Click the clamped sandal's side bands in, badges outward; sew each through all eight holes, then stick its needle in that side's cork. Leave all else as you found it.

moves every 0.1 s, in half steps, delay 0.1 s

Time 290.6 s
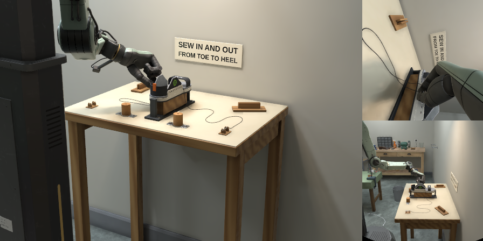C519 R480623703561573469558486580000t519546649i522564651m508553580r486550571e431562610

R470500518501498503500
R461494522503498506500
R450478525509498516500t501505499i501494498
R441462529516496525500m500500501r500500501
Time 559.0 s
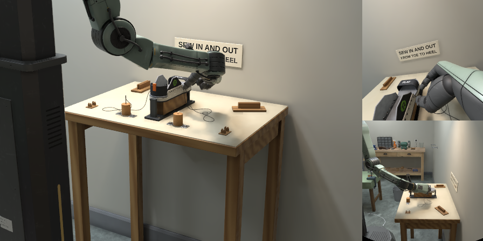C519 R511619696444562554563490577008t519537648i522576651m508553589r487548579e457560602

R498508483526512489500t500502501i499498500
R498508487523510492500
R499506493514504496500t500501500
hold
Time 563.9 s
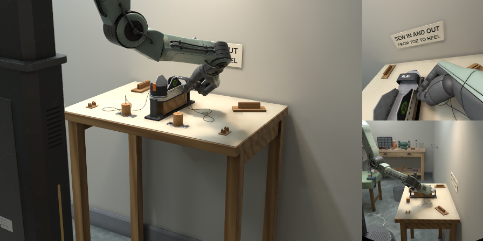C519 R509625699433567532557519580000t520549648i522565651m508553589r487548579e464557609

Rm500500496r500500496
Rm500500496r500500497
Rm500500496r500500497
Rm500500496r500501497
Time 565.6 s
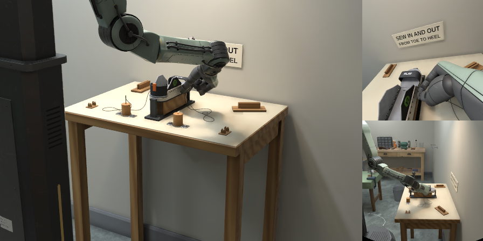C519 R507624696433567532557519580000t520550648i522563650m508554576r486552567e461558606

Rt500506498i501493497
Rt500505499i501494498r500499500
Rt501504499i501495498m500500501r500499501
Rt501505498i501494498
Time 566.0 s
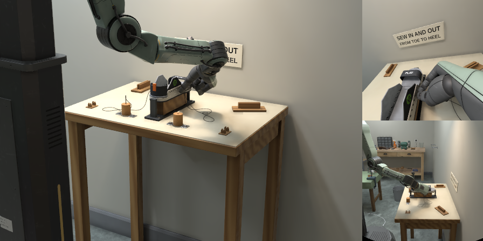C519 R506624695433567532557519580000t519550648i522563650m508554576r486552567e460559606

Rt501507498i501493498
Ri501492497
Rm500500499r500501499
Rt501508497
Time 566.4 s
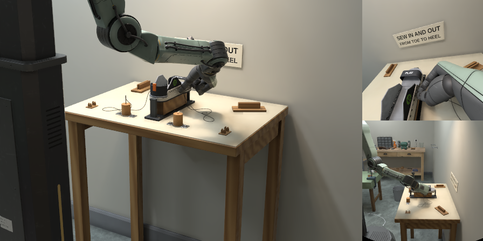C519 R506624695433567532557519580000t519549648i522563650m508554577r486551568e460559606

Rt501505498i501494498
Rt501502499i501497499m500499502r501499502
Rm500499503r501498503
R500500500498498495500m500499504r500498504
R499496502494496483500i500497499m500500503
R500492504490496476500
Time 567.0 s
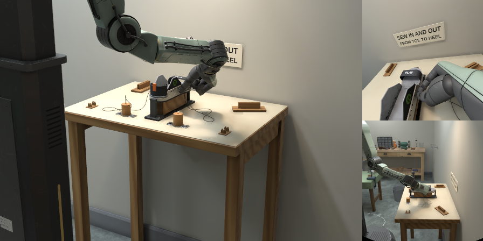C519 R506624695435569530557518580000t520549648i523563650m508553579r486550571e460559606

R500492504489494474500m500500502r500500501
R500494504490494472500
R500492504490494472500
R498492504489494474500
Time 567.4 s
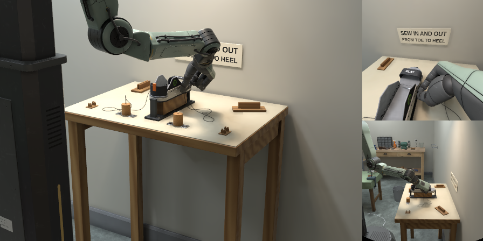C519 R507623696450584522557512581000t519549648i522563650m508553582r486550572e454560604

R500494504489494474500
R499494506490494472500
R497494505490494472500
R495494504490494472500
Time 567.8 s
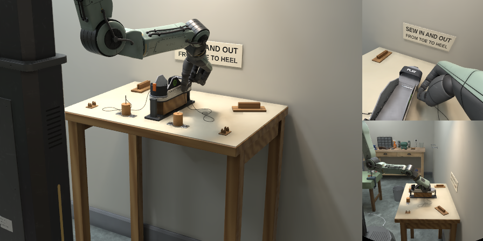C519 R507622696465593514555508583000t519549648i522563650m508553582r486550572e450562603

R495494504490494472500
R495496504489494474500
R497496505489496474500
R495496504490496472500
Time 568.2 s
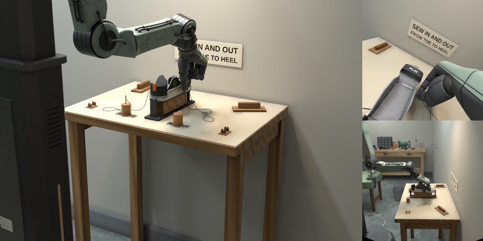C519 R507621697486599506552502585000t519549648i522563650m508553582r486550572e445562602

R495494504490494472500
R496496503493494480500
R499498502496498491500
hold
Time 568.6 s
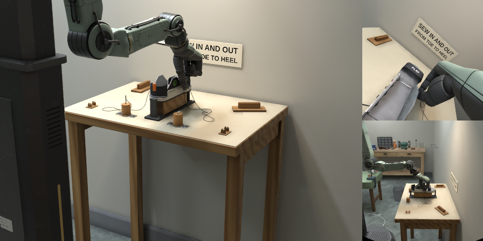C519 R507620697505600499549498587000t519549648i522563650m508553582r486550572e442563601

hold
hold
hold
hold
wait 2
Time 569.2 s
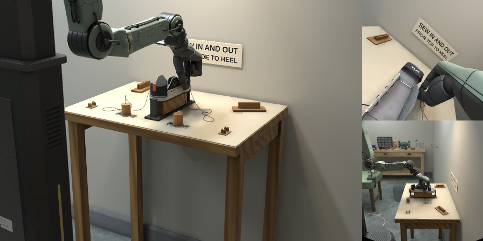C519 R507620697506600499549498587000t519549648i522563650m508553582r486550572e442563601

R499498502500502500500
R496494503499506497500
R496492503497506496500
R497494501497506496500
R499496502
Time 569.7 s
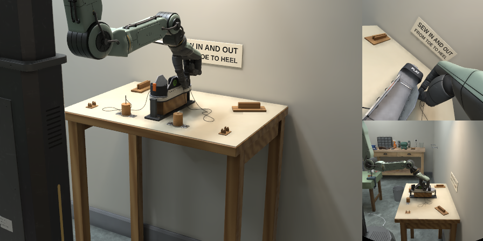C519 R507619698507600498552498585000t519549648i522563650m508553582r486550572e441563601

R502496501498502499500
hold
R503498499
hold
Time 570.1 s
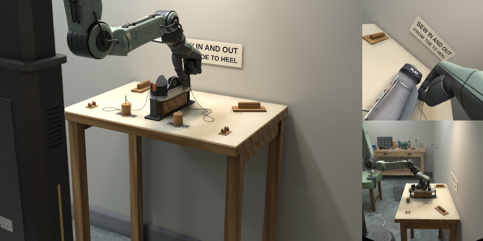C519 R507618698508600496554499584000t519549648i522563650m508553582r486550572e441563601

hold
hold
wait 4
R503500499
R504500497
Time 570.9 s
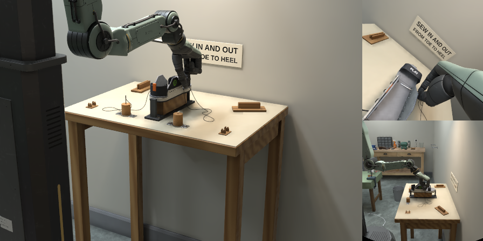C519 R507618698508600496554499584000t519549648i522563650m508553582r486550572e441563601

R504500497
hold
R503500499
R504500497
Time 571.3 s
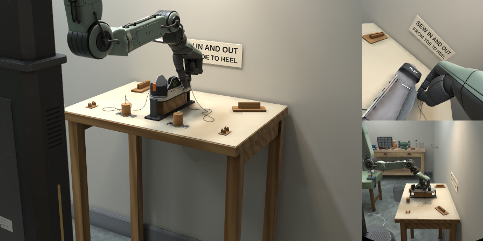C519 R508618697508600496554499584000t519549648i522563650m508553582r486550572e441563601

R504500497
hold
R504500497
hold
